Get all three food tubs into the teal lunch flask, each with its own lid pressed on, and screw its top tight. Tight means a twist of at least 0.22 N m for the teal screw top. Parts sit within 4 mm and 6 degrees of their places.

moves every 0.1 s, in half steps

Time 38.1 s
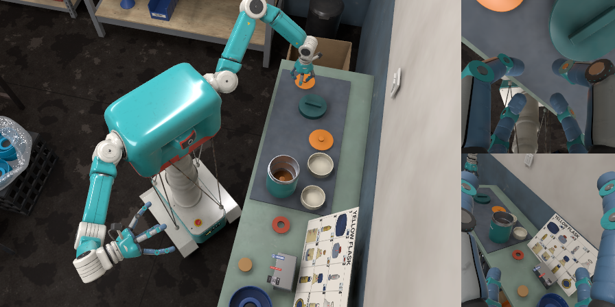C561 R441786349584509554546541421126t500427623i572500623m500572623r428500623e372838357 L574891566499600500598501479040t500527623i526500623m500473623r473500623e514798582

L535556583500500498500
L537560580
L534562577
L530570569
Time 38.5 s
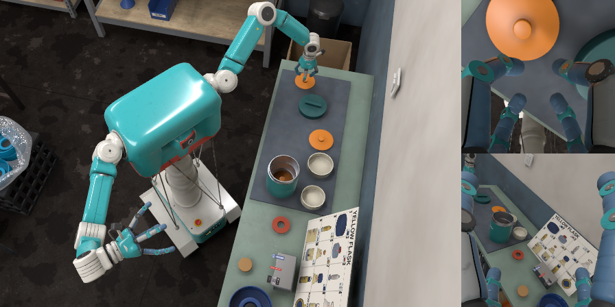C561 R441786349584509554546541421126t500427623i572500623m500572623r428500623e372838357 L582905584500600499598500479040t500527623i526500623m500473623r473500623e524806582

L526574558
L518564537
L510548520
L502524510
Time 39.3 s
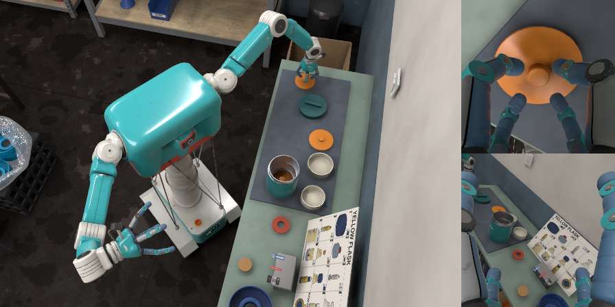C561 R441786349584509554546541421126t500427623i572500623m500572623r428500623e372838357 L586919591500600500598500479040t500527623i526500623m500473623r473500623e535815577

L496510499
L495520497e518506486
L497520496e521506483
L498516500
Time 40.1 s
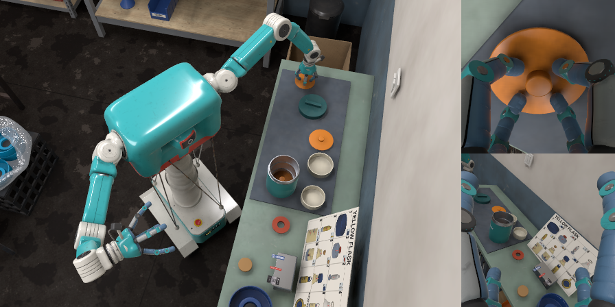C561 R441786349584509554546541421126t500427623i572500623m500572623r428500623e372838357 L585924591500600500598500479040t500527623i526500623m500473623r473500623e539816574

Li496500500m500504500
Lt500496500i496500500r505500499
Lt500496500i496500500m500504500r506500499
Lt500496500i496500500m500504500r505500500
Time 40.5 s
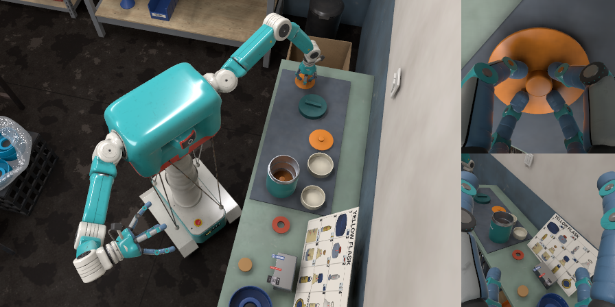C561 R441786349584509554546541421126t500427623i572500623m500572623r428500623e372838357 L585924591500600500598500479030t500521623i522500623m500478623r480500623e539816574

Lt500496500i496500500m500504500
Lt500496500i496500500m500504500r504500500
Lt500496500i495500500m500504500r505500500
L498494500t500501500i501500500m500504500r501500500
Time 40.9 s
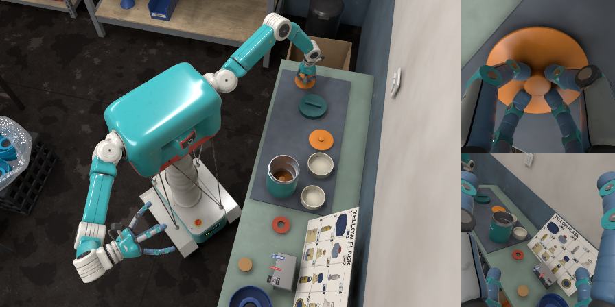C561 R441786349584509554546541421126t500427623i572500623m500572623r428500623e372838357 L585924591500600500598500479023t500518624i519500624m500481623r482500624e539816574

L500478498500498500500t500495498i493500497m500507497r508500497
L500458492500494500500t500486492i479500488m500519489r521500488
L501438473500492500500t500477486i469500479m500529480r531500478e470464512
L504424450500490500500t500477485i467500477m500530478r532500476
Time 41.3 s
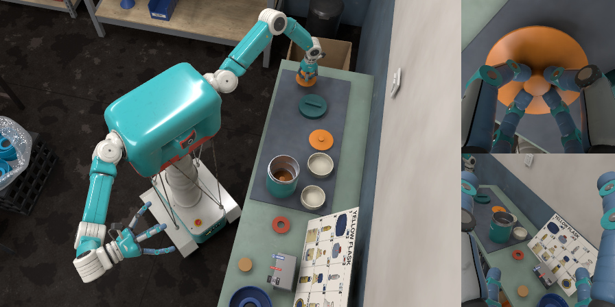C561 R441786349584509554546541421126t500427623i572500623m500572623r428500623e372838357 L585914586500600500599500483019t500516622i518500622m500484622r485500622e535811576

L506430427500488502500t500478486m500530479r530500478
L508444411500488500500
L508458400500486500500
L508468396498486500500
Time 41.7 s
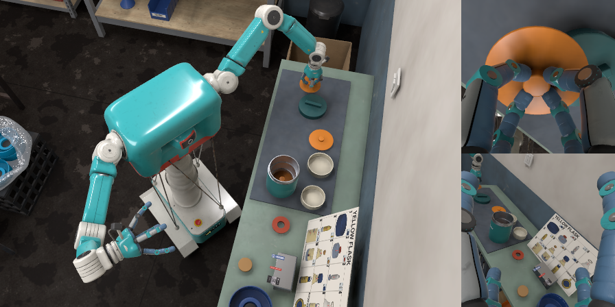C561 R441786349584509554546541421126t500427623i572500623m500572623r428500623e372838357 L587903566500600500600500493019t500516622i518500622m500484622r485500622e530805576

L505476395498486502500
L505482395500488502500
L505488395500488500500
L505490393498486500500
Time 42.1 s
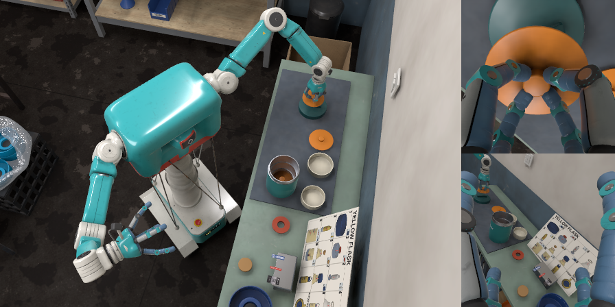C561 R441786349584509554546541421126t500427623i572500623m500572623r428500623e372838357 L588900542500600500600500503019t500516622i518500622m500483622r485500622e535806573

L505492393498486500500
L505494393500486500500
L503496393500488500500
L503498393500488500500
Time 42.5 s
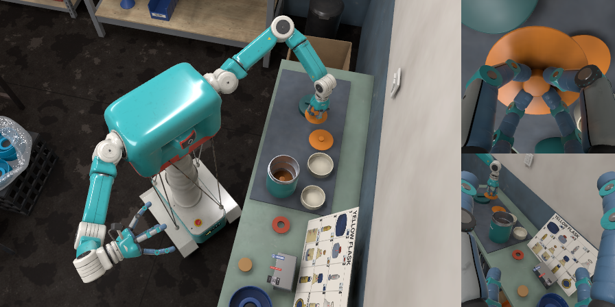C561 R441786349584510554546541421126t500427623i572500623m500572623r428500623e372838357 L589899518500600500599500513019t500516622i518500622m500483622r485500622e543813568

L503500393500486500500
L501502394500486500500t500479487i467500476m501530479r529500479
L499502394500488500500m501530479e545546440
L499504392500488500500m502530479e543542430
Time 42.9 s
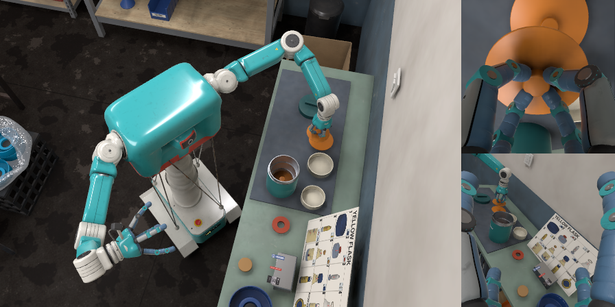C561 R441786349584510554546541421126t500427623i572500623m500572623r428500623e372838357 L590901494500600500597500523019t500516622i518500622m500483622r485500622e554825557

L499504392500486498500m502530479
L497506394500486500500m502530479
L495508395498488500500m502530479
L495508395498488498500m502530479r529500480
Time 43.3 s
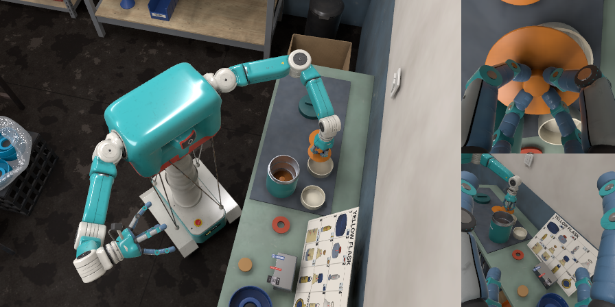C561 R441786349584510554546541421126t500427623i572500623m500572623r428500623e372838358 L589903471499600499595501532019t500516622i518500622m500483622r485500622e561834539

L493508395500488498500m502530479
L491510394500488500500m502530479
L489512394500488500500m502530479
L485512397500486500500m502530479
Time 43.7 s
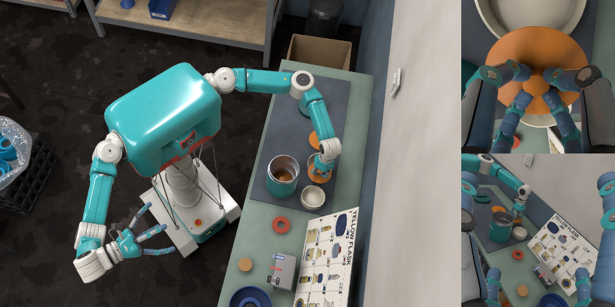C561 R441786349584510554546541421126t500427623i572500623m500572623r428500623e372838357 L587906447499600500591501541019t500516622i518500622m500483622r485500622e563841517

L482512400500488498500m502530479
L479514404500490498500m502530479
L479516425t501479487m503530479
R498498502 L482516451t501479487m503530479
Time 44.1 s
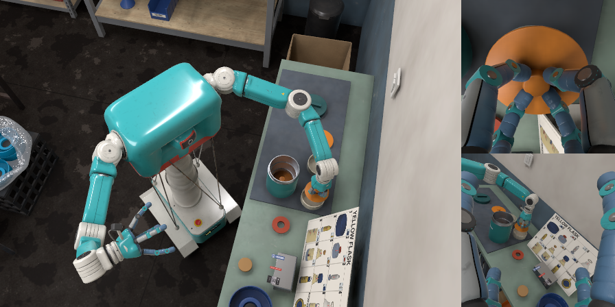C561 R441786348584509554546541421126t500427623i572500623m500572623r428500623e372838357 L582910428500600500588500547019t500516622i518500622m500483622r485500622e559846497

L490510480t501479487m503530479
Lt501479487m503530479
Lt501479487i466500476m503530479
L500496500t501479487m503530479
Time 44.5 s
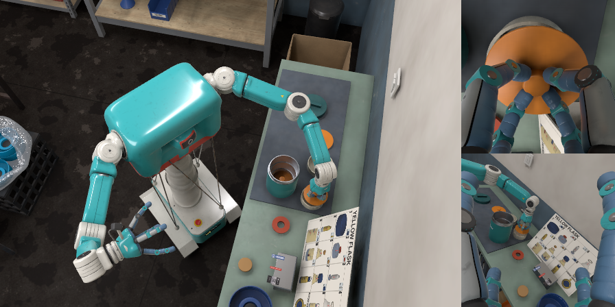C561 R441786349584509554546541421126t500427623i572500623m500572623r428500623e372838358 L582911426500600500588500547019t500516622i518500622m500483622r485500622e558847494

Lt501479487m503530479
Lt501479488m503530479
L498498502t501479488m503530479
L496504503500498500500t501480488m503530479
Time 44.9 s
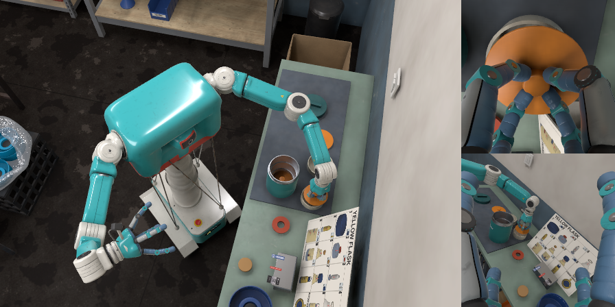C561 R441786349584509554546541421126t500427623i572500623m500572623r428500623e372838357 L582912426500600500588500547018t500516622i518500622m500483622r485500622e558847494

L497512505t501479487m503530479
L496516503t501479487m503530479r528500481
L498516502t501479487m504530479
L500516502t501479487i466500475m504530479
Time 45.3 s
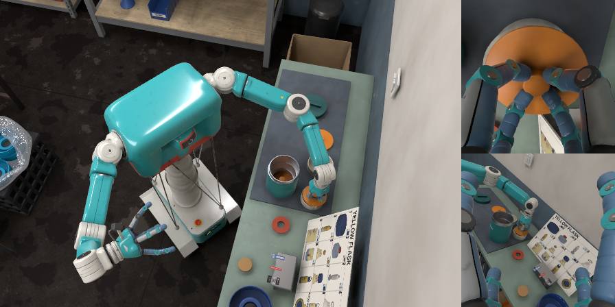C561 R441786349584509554546541421126t500427623i572500623m500572623r428500623e372838357 L581916427500600500588500548018t500515622i518500622m500483622r485500622e557849494

L498516500t501479487m504530479
L498520500t501480487m504531478
L498526500t501481488m504531477
L498526502t500480488i467500478m500531478r529500479
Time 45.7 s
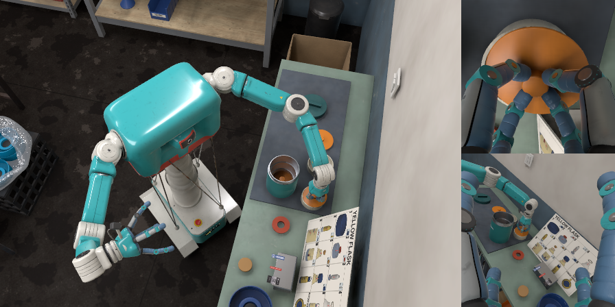C561 R440786349584509554546541421126t500427623i572500623m500572623r428500623e372839357 L582916426501600499588499548018t500514620i518500622m500482622r486500621e557850494

hold
hold
L498512502
L498500502
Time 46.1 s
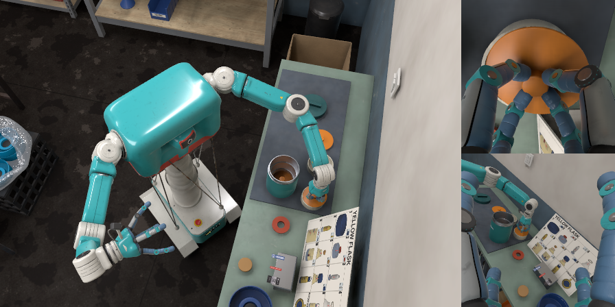C561 R441787349584509554546541421126t500427623i572500623m500572623r428500623e372839357 L582916426501600500588499548018t500514621i518500623m500482622r486500621e557849494

L496494503
L492494502
L492500502
L496510501
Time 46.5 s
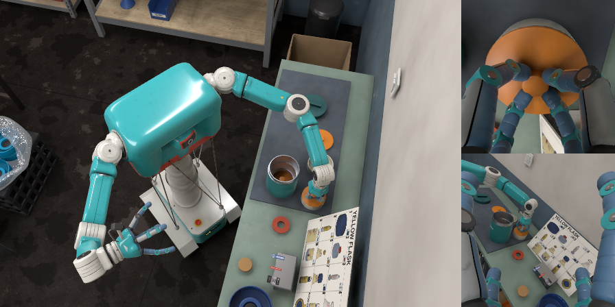C561 R441786349584509554546541421126t500427623i572500623m500572623r428500623e372838357 L581917427500600500588500548018t500515621i519500623m500483622r486500621e557849494

L498516500
L498520500
L498520500
hold
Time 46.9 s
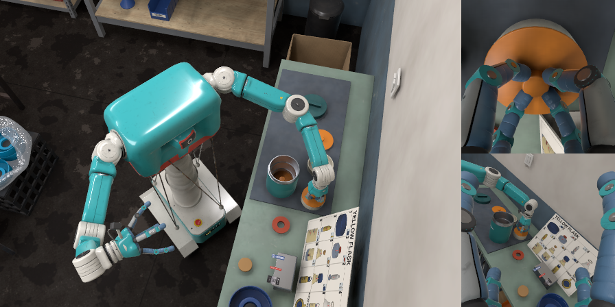C561 R440786349584509554546541421126t500427623i572500623m500572623r428500623e372838357 L581917426500600500588500548018t500515621i518500622m500483622r486500621e557850493

hold
L498504502
L498488502
L498466502
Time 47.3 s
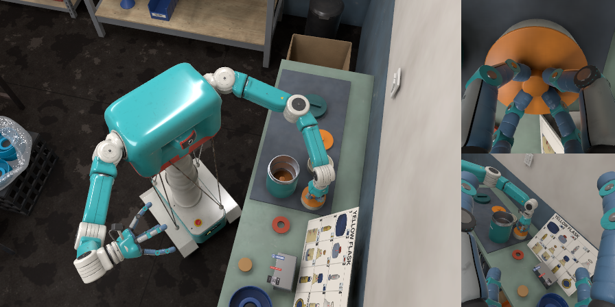C561 R441787348584509554546541421126t500427623i572500623m500572623r428500623e372839357 L581916427499600501588500548018t500515621i519500623m500483622r486500621e557850494

L498440500
L496416503
L497402505
L495394505
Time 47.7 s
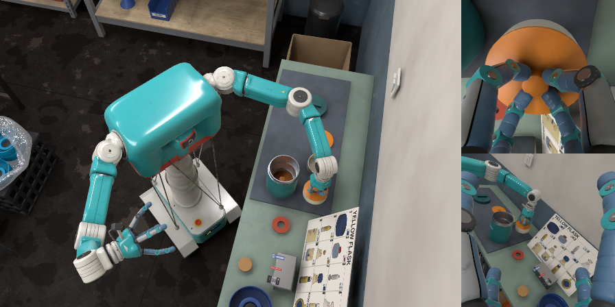C561 R441786349584509554546541421126t500427623i572500623m500572623r428500623e372838357 L580898427500600500588500548018t500515621i519500623m500483622r486500621e559841496

L491392506
L487392507
L484392509
L476396515
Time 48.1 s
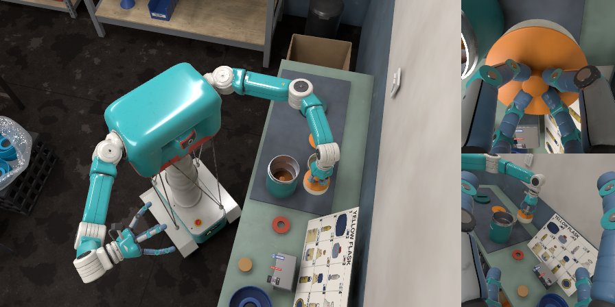C561 R441786349584509554546541421126t500427623i572500623m500572623r428500623e372838357 L577874428500600500588500548018t500515621i519500623m500483622r486500621e559830498

L467400519
L452412526
L440430535
L429468541i467500476e505478546
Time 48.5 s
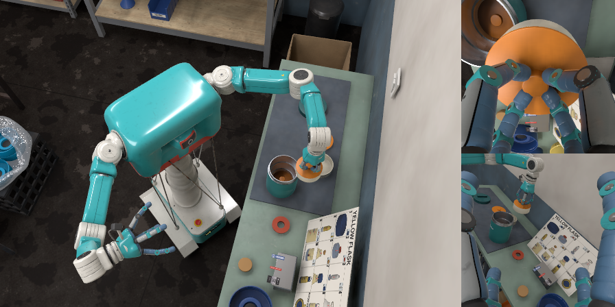C561 R441786349584509554546541421126t500427623i572500623m500572623r428500623e372838357 L566858434500600499588500548018t500514621i519500623m500483622r486500621e560822504

L421506544
L423536542
L432554538
L451552528
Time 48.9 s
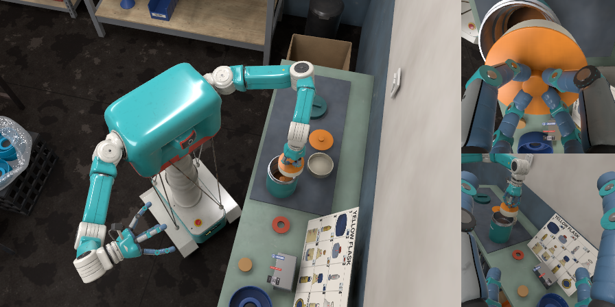C561 R441787349584509554546541421126t500427623i572500623m500572623r428500623e372839357 L551867443500600499588500548018t500514621i518500623m500483622r486500621e561823514

L469540517
L485522507
hold
hold
hold
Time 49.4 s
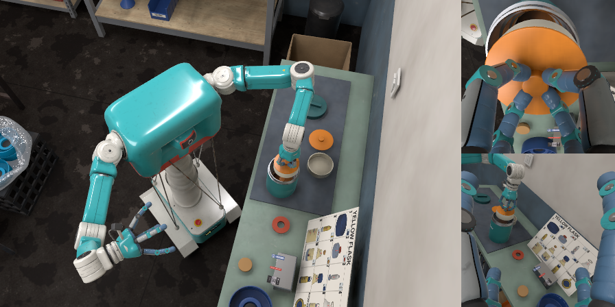C561 R441787349584509554546541421126t500427623i572500623m500572623r428500623e372839357 L548871444500600500588500548018t500514621i518500623m500483622r486500621e562825515

L498506500
L498516500
L498526500
L498536502
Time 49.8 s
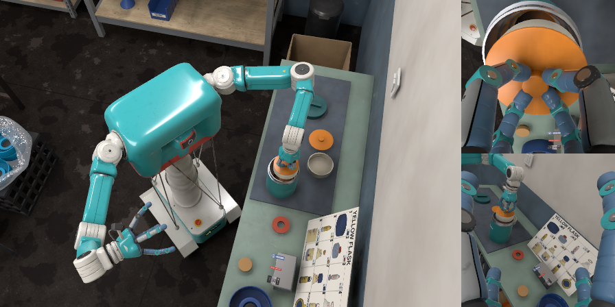C561 R441787349584509554546541421126t500427623i572500623m500572623r428500623e372839357 L548875444500600500588500548018t500514621i518500623m500483622r486500621e562827515

L496554503
L498568500
L498574500
L498568502
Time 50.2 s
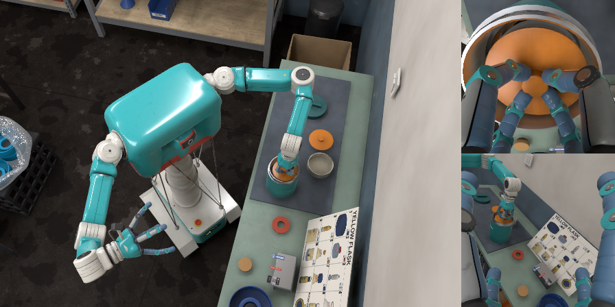C561 R441787349584510554546541421126t500427623i572500623m500572623r428500623e372839357 L547889444500600500588500547018t500513620i519500623m500482622r487500621e563833515

L500556502
L502538500i467500477
L500522500
L498516502
